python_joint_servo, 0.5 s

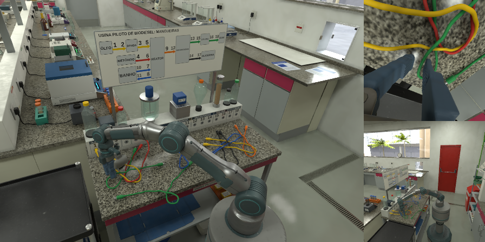R joints -50 55 55 6 78 -72, 453 543 38, -17 -5 -98, -85 -51 17, 24. Torso joints 97. Base. Camera -462 527 962, 78 -30 -55, -34 -94 4
arm.servo_j([-0.873, 0.954, 0.963, 0.101, 1.370, -1.260])
arm.gripper.move(0.024)
torso.move(0.097)
base.move(0.000, 0.000, 0.000)

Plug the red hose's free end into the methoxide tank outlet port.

arm.servo_j([-0.873, 0.974, 0.974, 0.101, 1.340, -1.264])
